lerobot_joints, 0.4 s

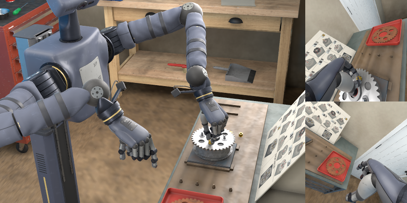R joints 120 81 -101 127 78 -76 48, 460 -323 1102, 0 0 -100, 100 0 0, 56, tips 15 -1 125, 15 95 126, 6 44 74, -10 40 65, -22 39 59. L joints 110 28 -122 106 69 -39 58, 551 39 970, 0 0 -100, -83 55 0, 2, tips 15 -35 124, 16 -59 125, 6 -44 65, -10 -42 57, -22 -42 52. Torso joints 697. Base. Camera 939 -1207 1826, -38 79 -48, 91 42 -4
{"right_j1.pos": 119.5, "right_j2.pos": 80.8, "right_j3.pos": -101.0, "right_j4.pos": 127.1, "right_j5.pos": 77.5, "right_j6.pos": -76.1, "right_j7.pos": 48.0, "right_grip.pos": 58, "right_thumb_x.pos": 15.2, "right_thumb_y.pos": -1.4, "right_thumb_z.pos": 124.6, "right_index_x.pos": 14.7, "right_index_y.pos": 95.2, "right_index_z.pos": 125.6, "right_middle_x.pos": 6.3, "right_middle_y.pos": 43.9, "right_middle_z.pos": 73.8, "right_ring_x.pos": -9.9, "right_ring_y.pos": 39.8, "right_ring_z.pos": 65.5, "right_little_x.pos": -21.7, "right_little_y.pos": 38.7, "right_little_z.pos": 59.1, "left_j1.pos": 110.5, "left_j2.pos": 28.4, "left_j3.pos": -121.8, "left_j4.pos": 105.5, "left_j5.pos": 68.6, "left_j6.pos": -38.6, "left_j7.pos": 57.8, "left_grip.pos": 2, "left_thumb_x.pos": 14.9, "left_thumb_y.pos": -34.6, "left_thumb_z.pos": 123.9, "left_index_x.pos": 15.9, "left_index_y.pos": -58.5, "left_index_z.pos": 125.3, "left_middle_x.pos": 6.4, "left_middle_y.pos": -44.2, "left_middle_z.pos": 64.7, "left_ring_x.pos": -10.1, "left_ring_y.pos": -42.5, "left_ring_z.pos": 57.4, "left_little_x.pos": -22.1, "left_little_y.pos": -41.5, "left_little_z.pos": 51.8, "t1.pos": 696.8, "forward.pos": 0.0, "left.pos": 0.0, "turn_left.pos": 0.0}

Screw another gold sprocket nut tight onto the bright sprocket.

{"right_j1.pos": 119.4, "right_j2.pos": 80.8, "right_j3.pos": -101.1, "right_j4.pos": 127.1, "right_j5.pos": 77.4, "right_j6.pos": -75.9, "right_j7.pos": 48.0, "right_grip.pos": 59, "right_thumb_x.pos": 15.1, "right_thumb_y.pos": -1.4, "right_thumb_z.pos": 124.6, "right_index_x.pos": 14.8, "right_index_y.pos": 95.6, "right_index_z.pos": 125.6, "right_middle_x.pos": 6.4, "right_middle_y.pos": 43.6, "right_middle_z.pos": 73.1, "right_ring_x.pos": -9.9, "right_ring_y.pos": 39.9, "right_ring_z.pos": 65.6, "right_little_x.pos": -21.2, "right_little_y.pos": 38.4, "right_little_z.pos": 58.6, "left_j1.pos": 110.8, "left_j2.pos": 26.4, "left_j3.pos": -121.2, "left_j4.pos": 107.1, "left_j5.pos": 63.1, "left_j6.pos": -46.4, "left_j7.pos": 73.7, "left_grip.pos": 7, "left_thumb_x.pos": 14.9, "left_thumb_y.pos": -30.6, "left_thumb_z.pos": 124.1, "left_index_x.pos": 15.4, "left_index_y.pos": -61.7, "left_index_z.pos": 125.6, "left_middle_x.pos": 6.4, "left_middle_y.pos": -44.2, "left_middle_z.pos": 64.4, "left_ring_x.pos": -10.3, "left_ring_y.pos": -42.5, "left_ring_z.pos": 56.7, "left_little_x.pos": -21.8, "left_little_y.pos": -41.5, "left_little_z.pos": 51.8, "t1.pos": 697.6, "forward.pos": 0.0, "left.pos": -0.2, "turn_left.pos": 0.0}
